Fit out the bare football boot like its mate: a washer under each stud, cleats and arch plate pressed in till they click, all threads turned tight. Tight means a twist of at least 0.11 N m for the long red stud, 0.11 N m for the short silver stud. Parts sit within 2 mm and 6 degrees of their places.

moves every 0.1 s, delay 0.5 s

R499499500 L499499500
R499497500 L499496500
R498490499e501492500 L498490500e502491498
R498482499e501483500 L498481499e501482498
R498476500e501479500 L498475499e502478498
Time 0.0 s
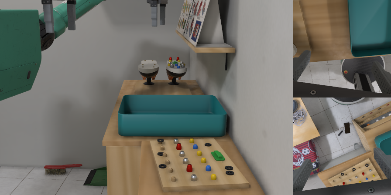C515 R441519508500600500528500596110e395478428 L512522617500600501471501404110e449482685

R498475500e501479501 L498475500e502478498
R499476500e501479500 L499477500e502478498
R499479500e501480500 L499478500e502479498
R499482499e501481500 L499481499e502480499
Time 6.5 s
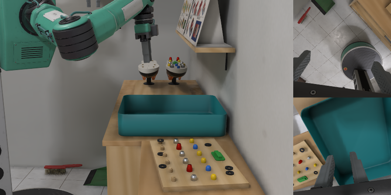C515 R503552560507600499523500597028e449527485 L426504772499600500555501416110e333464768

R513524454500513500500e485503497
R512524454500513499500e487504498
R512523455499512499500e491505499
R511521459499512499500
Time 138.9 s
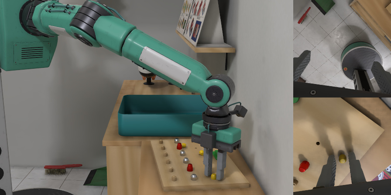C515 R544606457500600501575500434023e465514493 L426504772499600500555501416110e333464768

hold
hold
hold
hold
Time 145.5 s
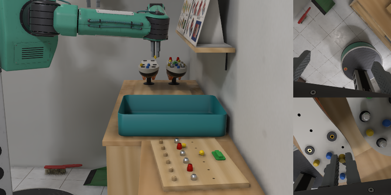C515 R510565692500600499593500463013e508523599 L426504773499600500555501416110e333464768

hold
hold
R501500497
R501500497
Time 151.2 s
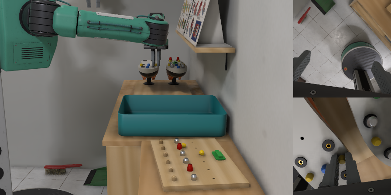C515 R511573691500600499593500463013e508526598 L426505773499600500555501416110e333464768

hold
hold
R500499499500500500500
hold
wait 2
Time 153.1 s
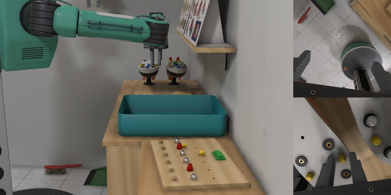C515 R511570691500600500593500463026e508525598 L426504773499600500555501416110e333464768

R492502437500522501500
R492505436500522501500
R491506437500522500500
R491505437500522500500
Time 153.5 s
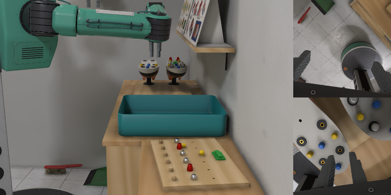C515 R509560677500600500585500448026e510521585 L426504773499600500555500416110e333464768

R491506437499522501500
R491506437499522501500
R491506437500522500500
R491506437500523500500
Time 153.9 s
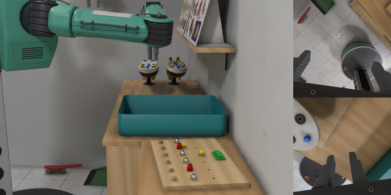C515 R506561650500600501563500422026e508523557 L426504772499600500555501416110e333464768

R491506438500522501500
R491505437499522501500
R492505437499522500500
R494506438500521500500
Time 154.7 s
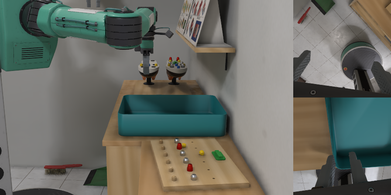C515 R499567594500600501500501400026e478517503 L426504772499600500555501416110e333464768

R513510440500521500500
R517511441499522500500
R522511444499522500500
R526512445499521499500e489497497
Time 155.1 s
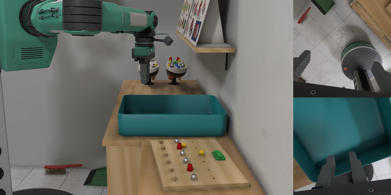C515 R500571567500600501466500406026e453507486 L426504772499600500555501416110e333464768

R529512447500521499500e497503499
R532513449500522499500
R533513451499522499500
R535513452499522500500
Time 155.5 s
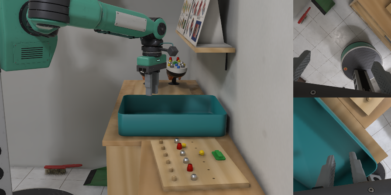C515 R508576541499600501437500423026e439501481 L426504772499600500555501416110e333464768

R536513452500521500500
R535514454500521499500e523513507
R531515459499522499500
R525515467499521499500
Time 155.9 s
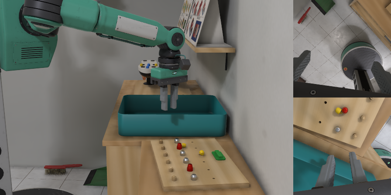C515 R522582518500600501415501448026e440502481 L426504772499600500555501416110e333464768

R514517481499516499500
R505517495500510499500
R500510501500505500500
R500502501
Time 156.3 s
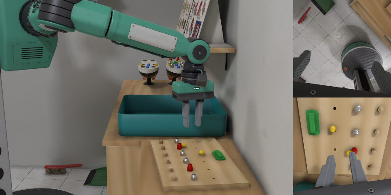C515 R536588500500600502403500475026e447505484 L426504772499600500555501416110e333464768

hold
hold
hold
hold
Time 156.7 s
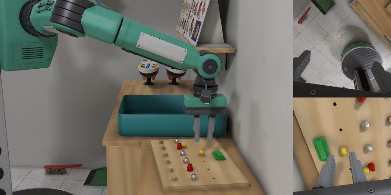C515 R542596492500600501400500497026e454508487 L426504772499600500555501416110e333464768

R498498502
R498498503
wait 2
R499499500
R499500500502500500500
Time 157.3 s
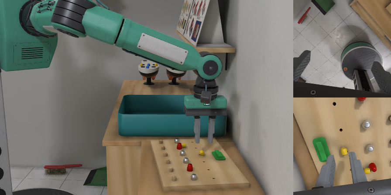C515 R542596493500600501400500497026e454508487 L426504772499600500555501416110e333464768

R499500500506500500500
R498500500510499500500
R497501499513499500500
R498501499515499501500
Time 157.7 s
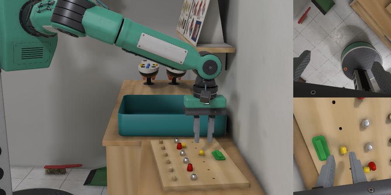C515 R542596493500600501400500497026e454508487 L426504772499600500555501416110e333464768

R498501499516499501500
R498501500517500501500
R498501499517500501500
R498501499516499500500
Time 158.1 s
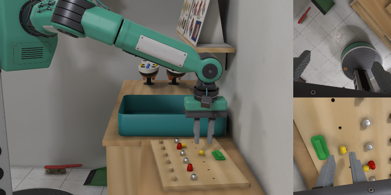C515 R542597493500599515400501496026e454508487 L426504772499600500555501416110e333464768

R498501500516499500500
R498500500516499501500
R498500499516499501500
R498500500516499501500
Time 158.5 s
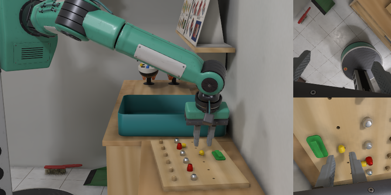C515 R541598492498592540400500495026e458511489 L426504772499600500555501416110e333464768

R499500500512500501500
R499499500508500500500
hold
R498498501501500500500
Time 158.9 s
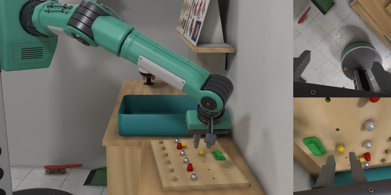C515 R541599492496581559400500494026e464514492 L426504772499600500555501416110e333464768

hold
hold
R499505503
R499510505
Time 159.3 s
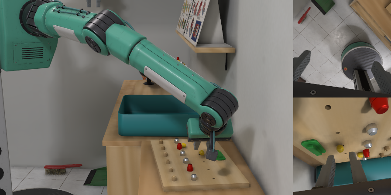C515 R541599492496570571400501493026e472520498 L426504772499600500555501416110e333464768

R498510504
R498507501
hold
hold
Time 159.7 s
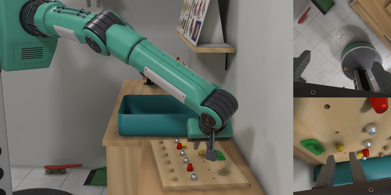C515 R541600492496570571400501493026e473521499 L426504772499600500555501416110e333464768

hold
R499499501
R499500501
hold
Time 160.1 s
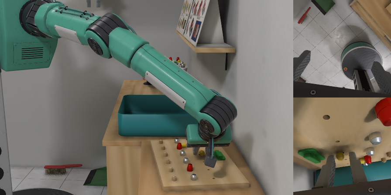C515 R541604493495570571400501493026e474522500 L426504772499600500555501416110e333464768

R499500500
R499501500
hold
R499500500
R499499500
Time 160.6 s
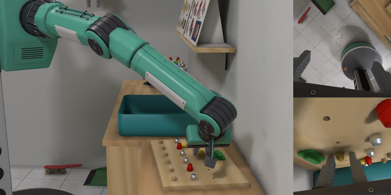C515 R541604493495570571400501493026e474523500 L426504772499600500555501416110e333464768

hold
hold
hold
hold
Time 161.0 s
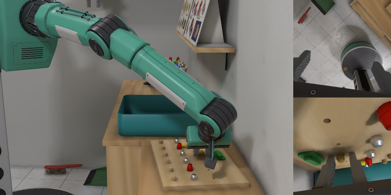C515 R541605493495570571400501493026e475523501 L426504772499600500555501416110e333464768

hold
R499499500500500500474
hold
hold
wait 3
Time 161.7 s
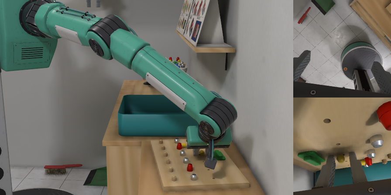C515 R541605493495570572400501493018e475524501 L426504772499600500555501416110e333464768

R498497501
R498496501
R499495500496500499500
R499495500491500499500
R498493500486500499500
R498493501484500499500
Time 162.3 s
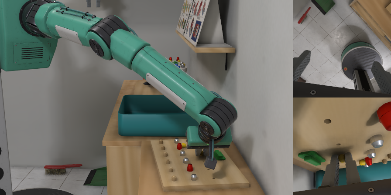C515 R541605493495570571400500493013e475523500 L426504772499600500555501416110e333464768

R499492500483500498500
R500493500483500498500
R500493500483500498500
R499493500483500499500
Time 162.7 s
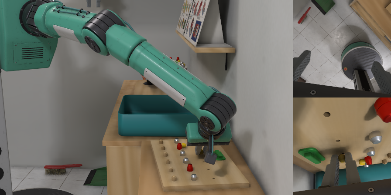C515 R541603493496576565400500493013e468516495 L426504772499600500555501416110e333464768

R499493500483500499500
R499493500484500499500
R499493500483500499500
R499493500483500499500
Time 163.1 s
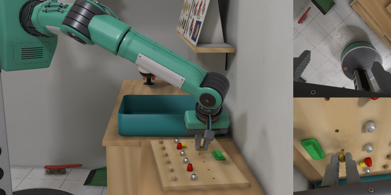C515 R541601494498590543400501493013e458511489 L426504772499600500555501416110e333464768

R499493500483500499500e498499499
R498493501483500499500e497500499
R497495502483500498500
R496498503483500499500
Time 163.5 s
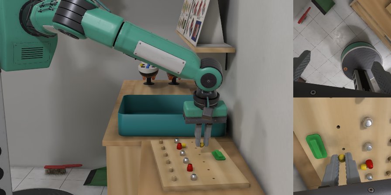C515 R541598493499598518400501493013e454508487 L426504772499600500555501416110e333464768

R497501502484500499500
R498503501484500499500
R498504501483500499500
R499504501483500499500
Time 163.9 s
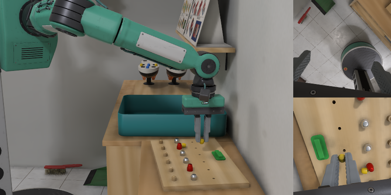C515 R541596494501600492400501493013e453507486 L426504772499600500555501416110e333464768

R499504500483500499500
R499504501483500499500
R499504501483500499500
R499503501484500498500
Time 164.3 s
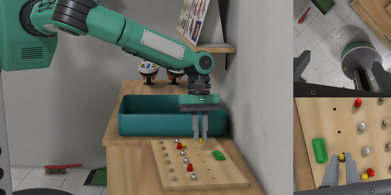C515 R540596494503595470400501493013e455507487 L426504772499600500555501416110e333464768

R499502500488500499500
R499500500492500499500
hold
R498499500499500500500
